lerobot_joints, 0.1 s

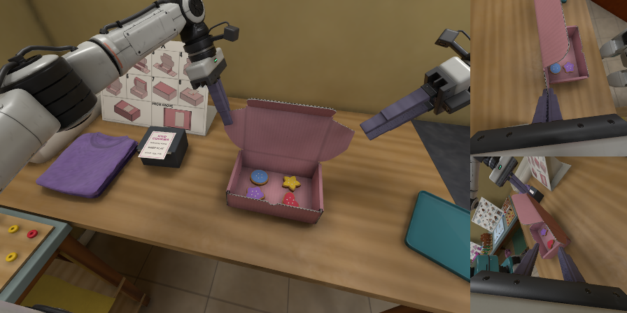R joints 83 22 -52 26 102 -109 -28, 586 -185 1063, -21 69 -69, 54 -50 -67, 50. L joints 87 19 -72 41 96 -96 -66, 612 150 1015, -9 -34 -93, -100 0 9, 2. Torso joints 404. Base. Head 13 46. Camera 148 19 1374, 67 16 -72, 23 -97 0
{"right_j1.pos": 83.1, "right_j2.pos": 22.0, "right_j3.pos": -51.5, "right_j4.pos": 26.0, "right_j5.pos": 101.6, "right_j6.pos": -109.1, "right_j7.pos": -27.7, "right_grip.pos": 39, "left_j1.pos": 86.6, "left_j2.pos": 19.0, "left_j3.pos": -71.8, "left_j4.pos": 41.1, "left_j5.pos": 95.6, "left_j6.pos": -95.9, "left_j7.pos": -66.1, "left_grip.pos": 1, "t1.pos": 404.5, "forward.pos": 0.0, "left.pos": 0.0, "turn_left.pos": 0.0, "pan.pos": 13.5, "tilt.pos": 46.3}

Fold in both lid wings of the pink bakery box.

{"right_j1.pos": 86.6, "right_j2.pos": 18.5, "right_j3.pos": -55.7, "right_j4.pos": 21.6, "right_j5.pos": 94.9, "right_j6.pos": -109.2, "right_j7.pos": -46.9, "right_grip.pos": 39, "left_j1.pos": 86.6, "left_j2.pos": 19.0, "left_j3.pos": -71.8, "left_j4.pos": 41.0, "left_j5.pos": 95.7, "left_j6.pos": -96.0, "left_j7.pos": -66.1, "left_grip.pos": 0, "t1.pos": 404.5, "forward.pos": -0.1, "left.pos": 0.0, "turn_left.pos": 0.0, "pan.pos": 13.6, "tilt.pos": 46.3}
